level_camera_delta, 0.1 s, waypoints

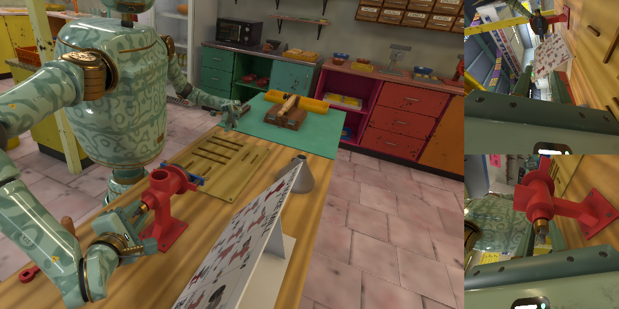R -177 468 478, 12 17 98, 45 87 -21, 27. L 19 471 1023, -17 0 -99, 38 92 -7, 34. Base. Camera 622, 5 51 86, 99 -10 0

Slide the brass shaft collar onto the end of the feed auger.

R502499503500500499473 L499501500500500500500 B500501500
